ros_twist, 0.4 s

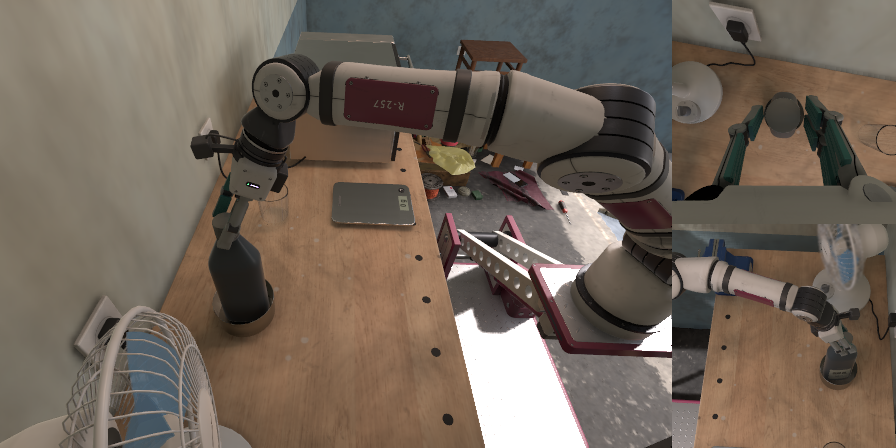R 306 -761 1134, 8 -45 -89, -98 -18 0, 53. Camera 707 -587 1538, -71 0 -70, -3 100 3

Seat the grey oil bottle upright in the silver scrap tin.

twist: {linear: {x: -0.002, y: 0.009, z: 0.018}, angular: {x: 0.00, y: 0.00, z: 0.00}}
gripper: {position: 0.069}
